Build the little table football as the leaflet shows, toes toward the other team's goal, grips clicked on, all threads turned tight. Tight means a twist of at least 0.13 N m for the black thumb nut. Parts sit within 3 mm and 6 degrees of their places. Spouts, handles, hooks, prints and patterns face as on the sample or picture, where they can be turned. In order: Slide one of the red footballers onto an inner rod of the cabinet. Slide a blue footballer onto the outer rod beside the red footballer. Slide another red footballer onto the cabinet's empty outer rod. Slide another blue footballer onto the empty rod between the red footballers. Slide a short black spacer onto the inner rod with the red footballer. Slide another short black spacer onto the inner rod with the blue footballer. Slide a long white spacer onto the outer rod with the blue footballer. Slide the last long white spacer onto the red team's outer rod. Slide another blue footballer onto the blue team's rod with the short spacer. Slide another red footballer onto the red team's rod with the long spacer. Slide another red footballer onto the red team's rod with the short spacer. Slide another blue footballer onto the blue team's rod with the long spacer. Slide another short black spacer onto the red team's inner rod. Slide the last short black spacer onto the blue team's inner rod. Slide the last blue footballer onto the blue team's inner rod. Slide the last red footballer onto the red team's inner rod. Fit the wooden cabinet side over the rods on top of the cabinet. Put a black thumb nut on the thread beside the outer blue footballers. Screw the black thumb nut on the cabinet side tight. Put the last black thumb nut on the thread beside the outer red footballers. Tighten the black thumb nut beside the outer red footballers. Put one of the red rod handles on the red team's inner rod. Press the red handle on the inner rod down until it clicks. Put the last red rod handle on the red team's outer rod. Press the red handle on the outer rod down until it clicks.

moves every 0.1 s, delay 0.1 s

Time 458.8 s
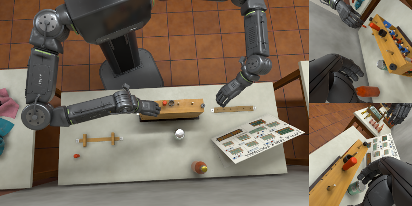C577 R487755298498600497600502496049t513508604i518570605m503570605r490570602l477572592e390700285 L573738309513594469592500538050t513492605i518430605m503429605r489429602l477427592e582688402

R455518478500525500500
R454519478500525501500
R453520477500524501500
R452520476499524501500
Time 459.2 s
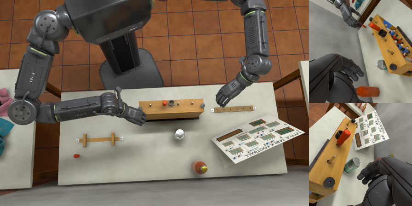C577 R474761292497600498596502471049t513508604i518570605m503570605r490570602l477572592e380702290 L573738309513594469592500538050t513492605i518430605m503429605r489429602l477427592e582688402

R450521475499525501500e466498519
R450521474499525500500
R449522474500525500500
R448522474500524500500
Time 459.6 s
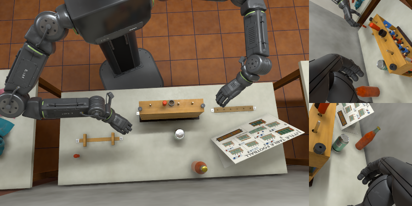C577 R457768282496600498582502443049t513508604i518570605m503570605r490570602l477572592e365702298 L573738309513594469592500538050t513492605i518430605m503429605r489429602l477427592e582689402

R447522474500524500500
R447523473499525501500
R447523473499525500500
R447523472499525500500
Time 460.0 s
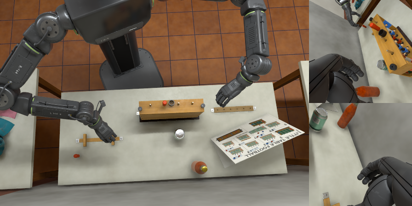C577 R439776273496600500563502422049t513508604i518570605m503570605r490570602l477572592e357701305 L573738309513594469592500538050t513492605i518430605m503429605r489429602l477427592e582689402

R446523472500525500500
R446524472500524500500
R446524472500524500500e494498506
R447524472499524500500e497500504
